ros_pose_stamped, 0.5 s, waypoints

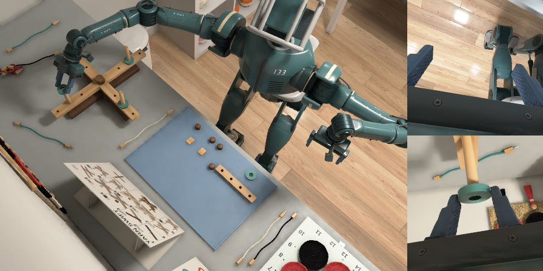R 575 -630 989, 64 -2 -77, 2 100 -1, 43. L 248 343 1030, -1 0 -100, 0 -100 0, 110. Base. Camera 1019 303 2370, -38 -23 -89, -57 82 3
right_pose: {position: {x: 0.5750, y: -0.6297, z: 0.9894}, orientation: {x: 0.009, y: 0.941, z: -0.007, w: 0.338}}
right_gripper: {position: 0.0427}
left_pose: {position: {x: 0.2481, y: 0.3426, z: 1.0298}, orientation: {x: 1.000, y: 0.000, z: -0.005, w: 0.002}}
left_gripper: {position: 0.1100}
base: {forward: 0.0000, left: 0.0000, turn_left: 0.000}

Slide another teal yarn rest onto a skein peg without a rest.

right_pose: {position: {x: 0.5752, y: -0.6295, z: 0.9211}, orientation: {x: 0.008, y: 0.941, z: -0.007, w: 0.338}}
right_gripper: {position: 0.0328}
left_pose: {position: {x: 0.2482, y: 0.3427, z: 1.0298}, orientation: {x: 1.000, y: 0.000, z: -0.005, w: 0.002}}
base: {forward: 0.0000, left: 0.0001, turn_left: 0.000}
